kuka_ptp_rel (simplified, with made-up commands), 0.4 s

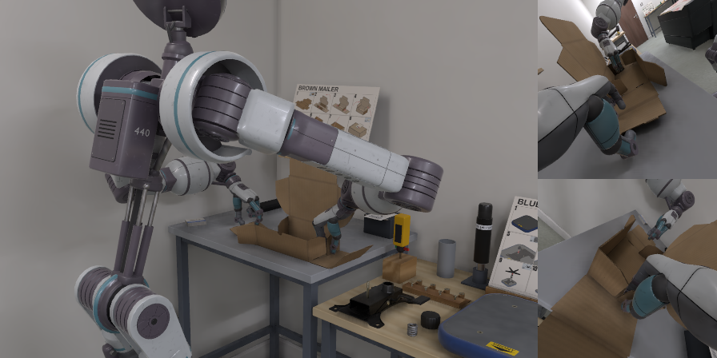R joints 79 34 -89 90 88 -42 -50, 670 15 23, 19 1 -98, -7 100 0, 0, tips 20 45 153, 27 62 153, 6 63 152. L joints 42 44 -19 72 96 -86 -86, 654 391 31, 2 -21 -98, -8 97 -21, 34, tips 23 -21 139, 23 -96 141, 9 -54 93. Torso joints 531. Base. Camera -732 -1121 637, 69 70 -21, 71 -70 0

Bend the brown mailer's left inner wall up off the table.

L: PTP_REL {A1 -0.35, A2 -0.23, A3 -0.09, A4 0.90, A5 -0.25, A6 0.47, A7 0.70}
L: GRIP(33.8)
L: SET_thumb({thumb_x -1.0, thumb_y 0.3, thumb_z 0.0})
